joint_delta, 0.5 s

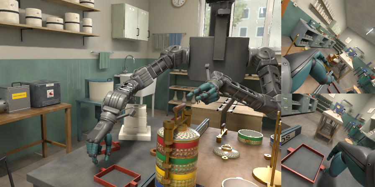R joints 60 31 -50 38 43 -47 32, 764 -429 50, 7 8 -99, 92 -39 3, 18, tips 15 24 125, 16 70 125, 6 44 74, -10 40 66. L joints 41 10 -60 105 -19 -66 136, 584 -123 270, 57 -77 -28, -80 -59 0, 23, tips 15 -20 124, 15 -73 126, 6 -44 74, -10 -40 66. Torso joints 369. Base. Camera 1446 -141 424, -96 -22 -18, -23 97 3

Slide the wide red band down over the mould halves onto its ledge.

R498489501477500515493496t500505500i499498499m500500499r500500500 L501498499496499500500501t500501500i500500500m500500500r500500501 B500500500
